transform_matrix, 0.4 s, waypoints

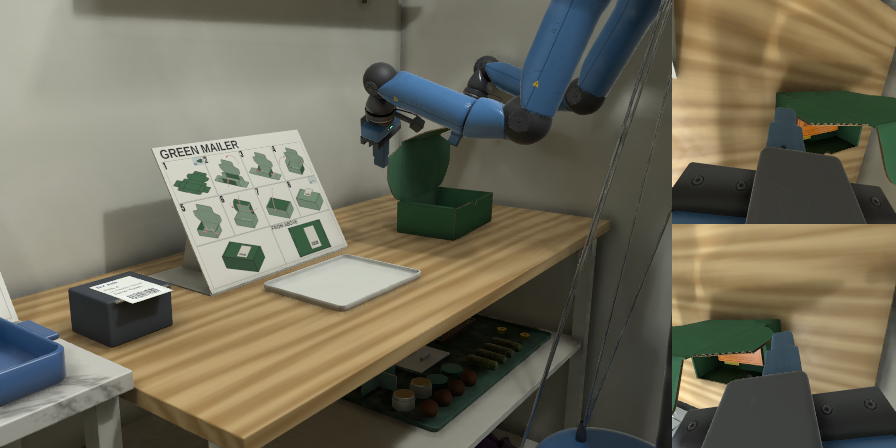R 600 -245 1016, 23 38 -89, 17 -92 -35, 0. L 566 177 1014, 28 -45 -85, -6 -89 45, 0. Base. Camera -332 1520 1255, 59 -77 -24, -79 -61 0
right matrix: 0.958 0.167 0.232 0.600 0.068 -0.921 0.383 -0.245 0.277 -0.351 -0.894 1.016; gripper: 0.000
left matrix: 0.958 -0.057 0.282 0.566 0.079 -0.891 -0.447 0.177 0.276 0.451 -0.849 1.014; gripper: 0.000
base: 0.000 0.000 0.000

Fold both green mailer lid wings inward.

right matrix: 0.958 0.165 0.237 0.598 0.066 -0.924 0.376 -0.244 0.281 -0.345 -0.896 1.017
left matrix: 0.958 -0.057 0.282 0.566 0.078 -0.892 -0.445 0.177 0.277 0.448 -0.850 1.015
